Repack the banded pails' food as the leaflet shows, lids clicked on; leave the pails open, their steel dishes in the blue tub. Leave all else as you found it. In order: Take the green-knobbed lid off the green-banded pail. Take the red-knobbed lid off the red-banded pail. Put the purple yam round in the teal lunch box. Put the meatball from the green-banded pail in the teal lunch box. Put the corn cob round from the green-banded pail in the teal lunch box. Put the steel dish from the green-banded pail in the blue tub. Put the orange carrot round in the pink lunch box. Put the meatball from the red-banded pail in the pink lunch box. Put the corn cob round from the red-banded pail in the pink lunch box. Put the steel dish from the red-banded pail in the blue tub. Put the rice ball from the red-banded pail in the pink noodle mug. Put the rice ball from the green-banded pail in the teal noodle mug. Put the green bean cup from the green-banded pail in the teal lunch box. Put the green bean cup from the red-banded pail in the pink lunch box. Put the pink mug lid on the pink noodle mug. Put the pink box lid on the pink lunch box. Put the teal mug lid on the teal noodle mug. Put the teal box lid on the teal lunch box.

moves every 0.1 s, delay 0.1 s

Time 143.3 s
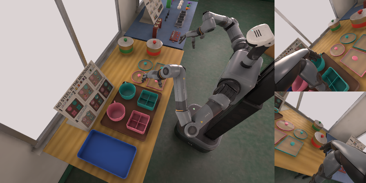C556 R602697501499600500418500558096t517487622i529606624m506607625r482607621e693677535 L528701407500600499582499442096t517513622i529394623m506393625r482393621e575708328

hold
R500498500 L500498500
R500492500e500492500 L500492500e500492500
R500484500e500483500 L500484500e500484500
R501478500e500479500 L501477500e499479500
R501476500e499480500 L501476500e498478501
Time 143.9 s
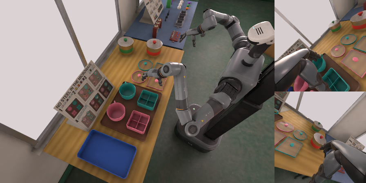C556 R602692501499600500418500558096t517487622i529606624m506607625r482607621e693674535 L528696407500600499582499442096t517513622i529394623m506393625r482393621e575705328

R500477500e499480500 L500478500e499479501
R499480500e500480500 L500480500e500480500
R500482500e500481500 L500481500e500481500
R500481500e500481500 L500481500e500481500
R500480500e500481500 L500480500e500481500
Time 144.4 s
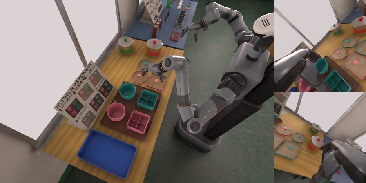C556 R602681501499600500418500558096t517487622i529606624m506607625r482607621e693662535 L528685407500600499582499442096t517513622i529394623m506393625r482393621e574693328

R500480500e500481500 L500481500e500481500
R500482500e501482500 L500482500e501482500
R500486500e502482500 L500486500e503483498
R500492500e502487500 L500492500e503489498
R501498500
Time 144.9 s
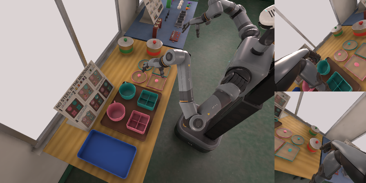C556 R602671501499600500418499558096t517487622i529606623m506607625r482607621e693652535 L528674407500600499582499442096t517513622i529394623m506393625r482393621e575683328

hold
hold
hold
hold
R500499499
R499501497498500500500
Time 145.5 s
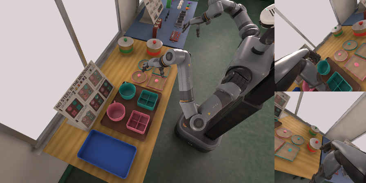C556 R602671501499600500418500558096t517487622i529606623m506607625r482607621e694651535 L528674407500600499582499442096t517513622i529394623m506393625r482393621e575682328

R498503494494500501500
R496504491489501501500e502502500
R495504487485502501500e501502500
R494503484482502502500e502505500
R493502480477503502500e502506500
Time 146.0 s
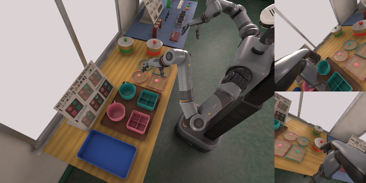C556 R600672495498598481419509558096t517487622i529606623m506607625r482607621e693652535 L528674407500600499582499442096t517513622i529394623m506393625r482393621e575682328

R491500478473506502500e502506500
R489496478469508501500e502507500 Le499500500
R486491479464510501500e503510500
R483485482460513501500e505511500
R480479488456516500500e504509499
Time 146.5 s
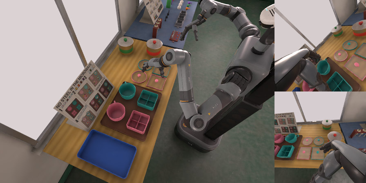C556 R594669481489571431427541554096t517487622i529606623m506607625r482607621e694656535 L528674407500600499582499442096t517513622i529394623m506393625r482393621e575682328

R477473498453519498500e505510499
R473469511449523497500e505512498
R469469527446526495500e505516498
R465471546444529494500e506515498
R463476565441532492500e507515498 L500500500
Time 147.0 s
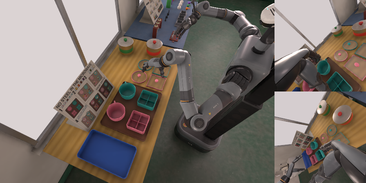C556 R578651486455491411448584518096t517487622i529606623m506607625r482607621e697662534 L528674407500600499582499442096t517513622i529394623m506393625r482393621e576681328

R464484583437534492500e503514498
R467495596435536493500e501517497
R472507599436537494500e496518497
R478515590440535496500e491518497
R481518573446531498500
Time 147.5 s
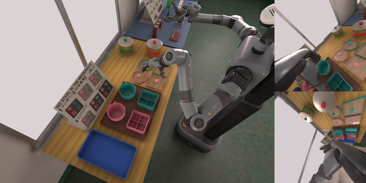C556 R558645538418443505449569449096t517487622i529606623m506607625r482607621e697670533 L528674407500600499582499442096t517513622i529394623m506393625r482393621e575681328

R483517554451528500500
R483514536455525502500
R483511520459523503500
R484509508461521503500
R485509499462519503500e465507492
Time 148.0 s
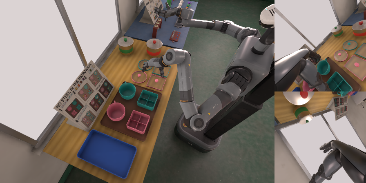C556 R549655563440482578420516442096t517487622i529606623m506607625r482607621e684679530 L528674407500600499582499442096t517513622i529394623m506393625r482393621e575682328

R486512494461518503500e465503491
R487515491460518502500e465501490
R489517487459518502500e466497490
R490519484458518501500e467494489
R492519482457518501500e469490490
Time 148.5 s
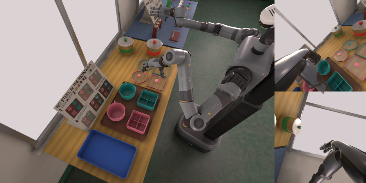C556 R543666559469546583405479476096t517487622i529606623m506607625r482607621e665681525 L528674407500600499582499442096t517513622i529394623m506393625r482393621e575682328

R494518481458519500500e472487491
R495515481461518499500e475486491
R496512480466517499500e480485493
R498509481470515498500e484487494
R499506482474513498500e486489494
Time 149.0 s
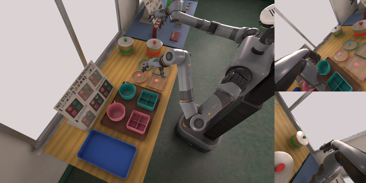C556 R541677547491593536405481526096t517487622i529606623m506607625r482607621e651674520 L528674407500600499582499442096t517513622i529394623m506393625r482393621e575681328

R499503484479512498500e488489495
R499501486483510497500e491490495
R500501489487507498500e493493497
R500500492491505499500e496496498
R500500495495503499500
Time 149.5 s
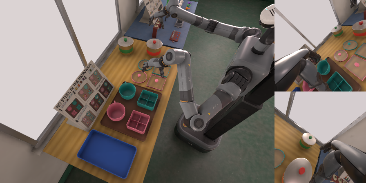C556 R541679538499600503412498547096t517487622i529606623m506607625r482607621e645669518 L528674407500600499582499442096t517513622i529394623m506393625r482393621e575681328

hold
hold
R501500500500500500500
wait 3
B502500501
B510500503
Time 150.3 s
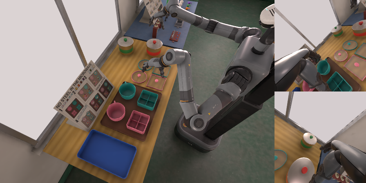C556 R541679537500600500413500549096t517487622i529606623m506607625r482607621e645668517 L528674407500600499582499442096t517513622i529394623m506393625r482393621e575682328

B522500507
B534500512
R495504503 B544501516
B552501518
B557501519
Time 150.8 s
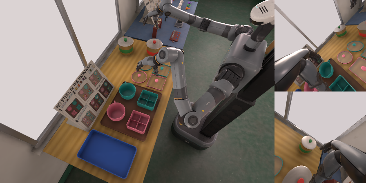C556 R526679541500600500411500546096t517487622i529606623m506607625r482607621e629668524 L516674410500600499584500445096t517513622i529394623m506393625r482393621e566682332

B560501519
B559501520
B556501518
B549501516
B540501513
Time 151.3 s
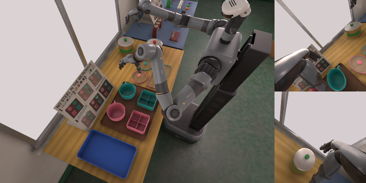C556 R488679547500600500408500539096t517487622i529606623m506607625r482607621e594668537 L489675416500600499587499451096t517513622i529394623m506393625r482393621e545682342

B529500509
B517500504
hold
hold
hold
